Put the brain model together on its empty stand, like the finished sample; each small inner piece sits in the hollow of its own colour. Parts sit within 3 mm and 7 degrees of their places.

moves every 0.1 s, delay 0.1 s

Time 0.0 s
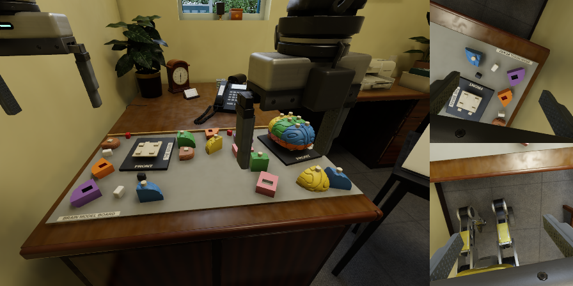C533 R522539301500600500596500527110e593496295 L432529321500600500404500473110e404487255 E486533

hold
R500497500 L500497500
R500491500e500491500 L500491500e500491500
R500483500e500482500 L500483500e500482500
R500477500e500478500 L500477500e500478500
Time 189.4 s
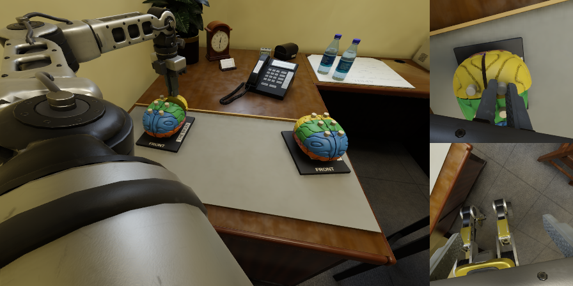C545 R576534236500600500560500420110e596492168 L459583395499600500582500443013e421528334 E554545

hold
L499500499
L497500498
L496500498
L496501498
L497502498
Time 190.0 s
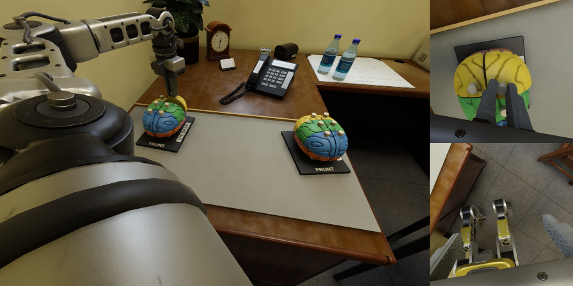C545 R576534236500600500560500420110e596492168 L458583394499600500582500443013e420528333 E554545

L498503499
L499504500
L500505500e499503500
L500505500e499503500
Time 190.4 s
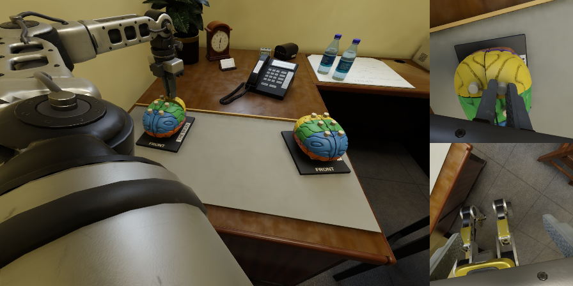C545 R576534236500600500560500420110e596492168 L457585394500600500582500442013e420527333 E554545

L501504500e499502500
L500504500
L500505500
L500504500
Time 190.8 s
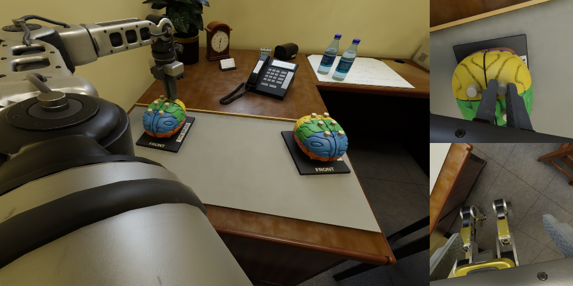C545 R576535236500600500560500420110e596492168 L457587394499600500582500442013e420528333 E554545

hold
hold
L500501500500500500510
L500500500500500500509
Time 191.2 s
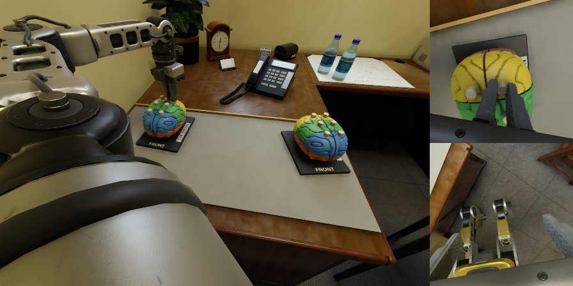C545 R576535236500600500560500420110e596492168 L457588394500600500582500442013e420528333 E554545

L500500500
hold
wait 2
L500488500
L500474499500502500500
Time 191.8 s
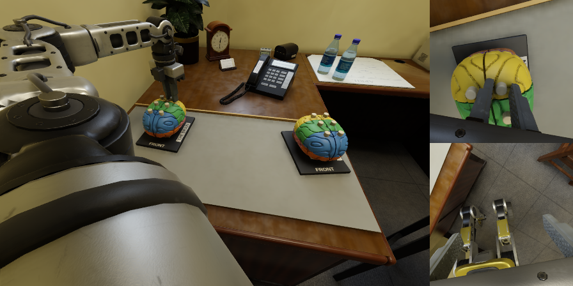C545 R576535236500600500560500420110e596492168 L457588394500600500582500442022e420528333 E554545

L501464494500510500500
L502461488500519500500
L503468484500526500500
L504477481500530500540
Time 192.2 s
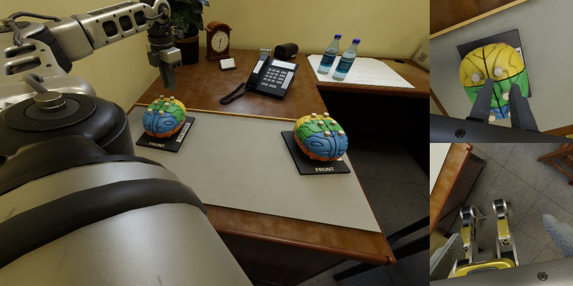C545 R576535236500600500560500420110e596492168 L458574391500600500572500431022e418528331 E554545

L505484480500532500540
L504488480500532500540
L504492480499532500540e493502494
L504494480499533500540e494503494
